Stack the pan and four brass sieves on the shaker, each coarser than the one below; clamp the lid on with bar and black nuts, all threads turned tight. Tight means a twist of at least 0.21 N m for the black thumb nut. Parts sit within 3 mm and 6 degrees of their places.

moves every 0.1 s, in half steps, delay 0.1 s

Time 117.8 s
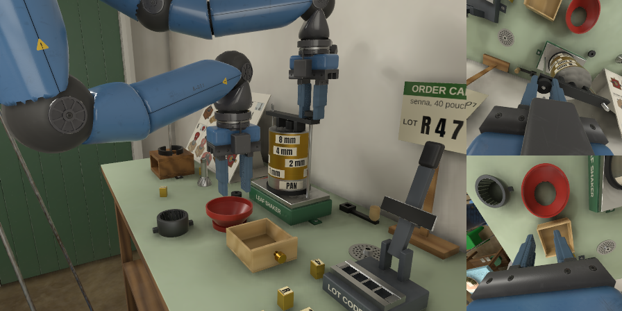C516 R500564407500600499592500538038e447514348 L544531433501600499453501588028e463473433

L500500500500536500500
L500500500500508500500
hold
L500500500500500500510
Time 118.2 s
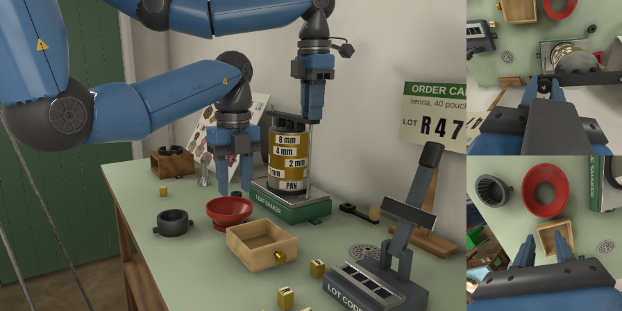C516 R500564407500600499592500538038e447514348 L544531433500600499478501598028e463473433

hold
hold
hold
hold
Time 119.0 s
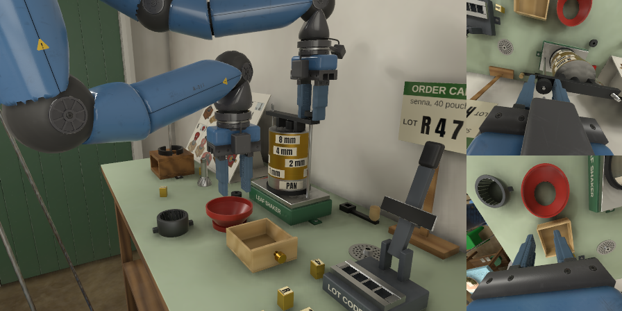C516 R500564407500600499592500538038e447514348 L544532433501600499437501578038e463473433

L499498502502390501500
L500498500500390500500
L500500500500390500500
L500500500500388500500
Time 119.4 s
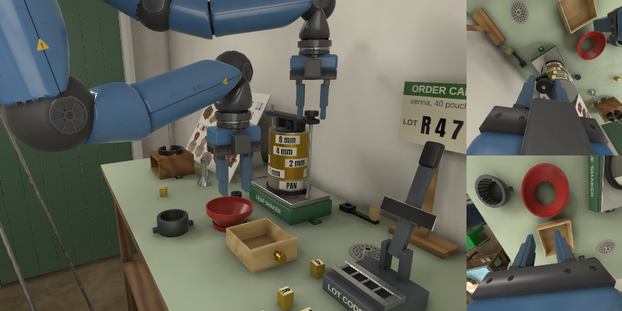C516 R500564407500600499592500538038e447514348 L544532433500600500400500505038e463473432

L498500499500388500500
L497500500500390500500
L499500502500390500500
L500498500500390500500
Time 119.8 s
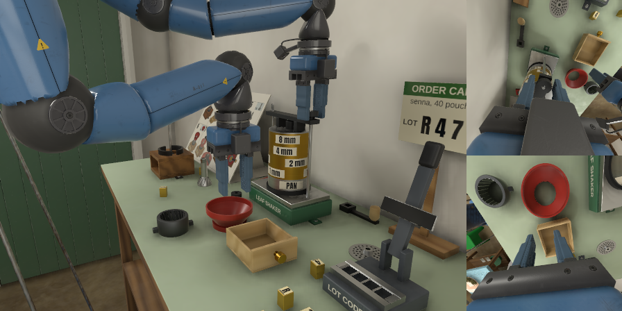C516 R500564407500600499592500538038e447514348 L543532433500600500430500429038e463473432

L500498500500390500500
L500500500500390500500
L500500500500390500500
L498498499500388500500
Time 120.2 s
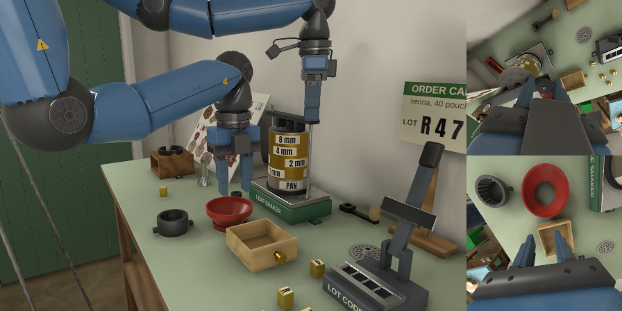C516 R500564407500600499592500538038e447514348 L544532433500600500505500400038e463473432

L498498499500388500500
L500500500500390500500
L500500500500390500500
L500500500500390500500
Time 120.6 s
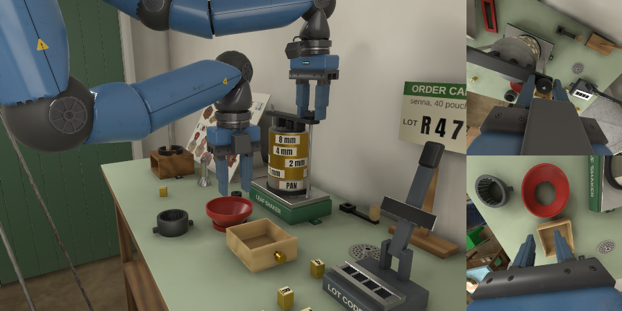C516 R500564407500600499592500538038e447514348 L544532433500600500578500437038e464472432

L500500500500390500500
L500498500500390500500
L500498500500390500500
L498498499500390500500
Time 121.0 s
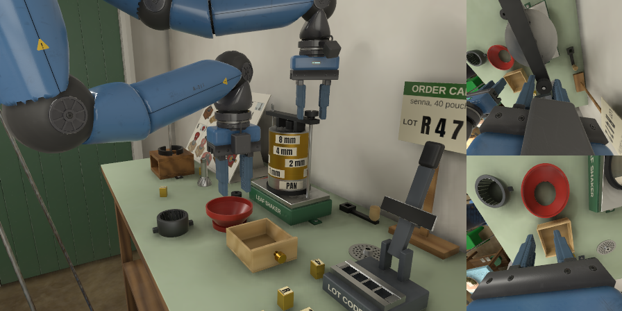C516 R500564407500600499592500538038e447514348 L544532433500600500599500515038e464472432

L498500499500390500500
L500500500500390500500
L500500500500390500500
L500498500500390500500
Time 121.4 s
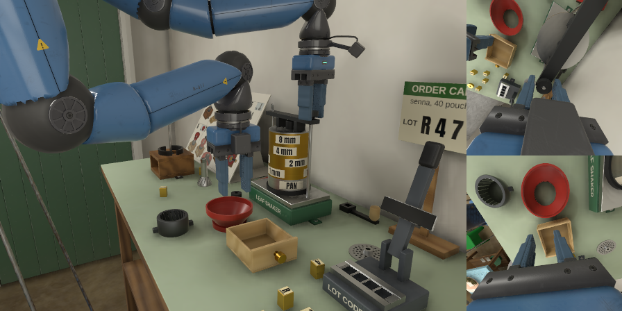C516 R500564407500600499592500538038e447514348 L544532433500600500563501577038e464472433

L500500500500418500500
L500500500500462500500
hold
L498498499500500500462
